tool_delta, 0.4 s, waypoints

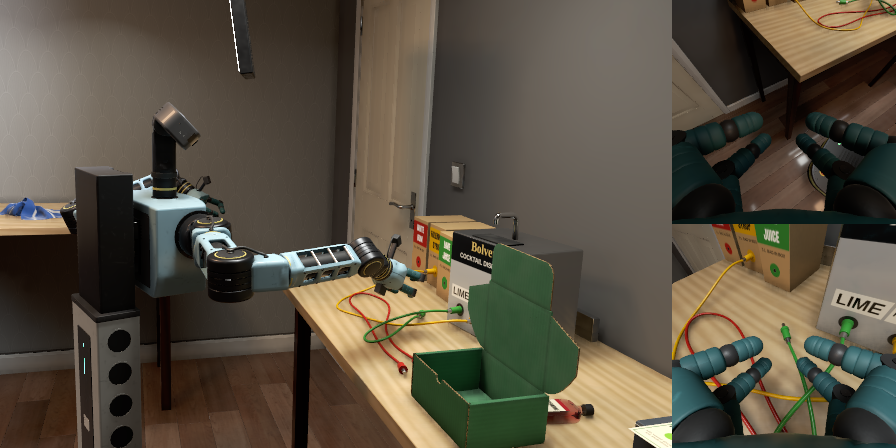R 184 435 1546, 49 47 73, 82 4 -58, 32, tips 19 -24 109, 19 24 109, -19 21 131, -19 -21 131. L -363 393 2088, 79 57 -22, -27 0 -96, 34, tips 19 25 110, 19 -25 109, -19 -21 131, -19 21 131. Base. Camera 546, 1 18 98, 100 -4 0

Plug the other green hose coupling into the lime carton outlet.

R507501580521503484499t500500500i500501500m500500500r500500500 L500500501500500500499t500500500i500500500m500499500r500501499 B500500500
